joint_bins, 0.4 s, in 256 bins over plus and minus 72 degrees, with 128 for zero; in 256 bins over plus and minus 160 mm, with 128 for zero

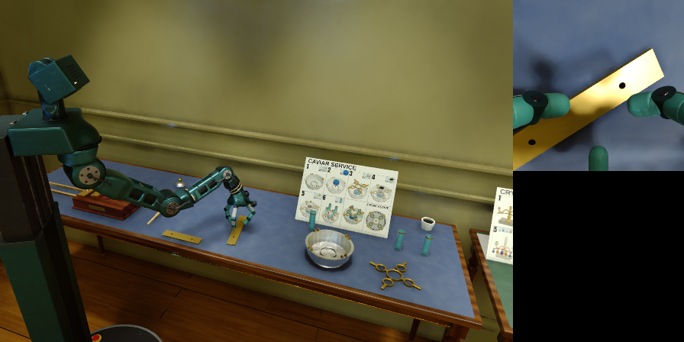R joints -27 45 65 -20 -80 -165, 596 201 49, -8 -20 -98, -99 -11 11, 56, tips 0 -36 142, 31 18 142, -32 18 142. Torso joints 594. Base. Camera 408 -1104 956, 18 88 -44, 98 -19 3

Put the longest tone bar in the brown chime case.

128 126 123 128 135 131 97 128 128 128 128 128 128 128 128 128 128 128 128 128
